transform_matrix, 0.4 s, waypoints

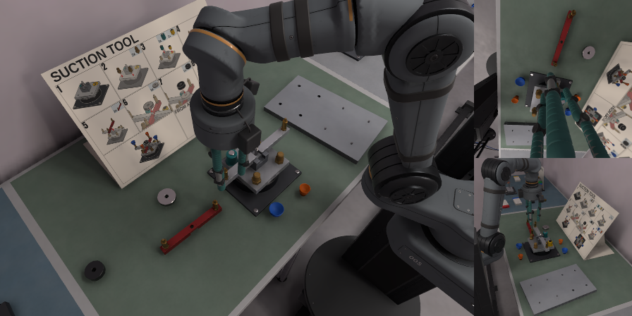R 322 -396 138, -1 0 -100, 84 -54 -1, 47. Camera 550 -136 675, -41 -41 -82, -71 70 0
matrix: 0.536 0.844 -0.006 0.322 0.844 -0.536 0.001 -0.396 -0.002 -0.006 -1.000 0.138; gripper: 0.047

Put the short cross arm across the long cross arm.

matrix: 0.547 0.837 -0.003 0.370 0.837 -0.547 -0.004 -0.394 -0.005 0.000 -1.000 0.087
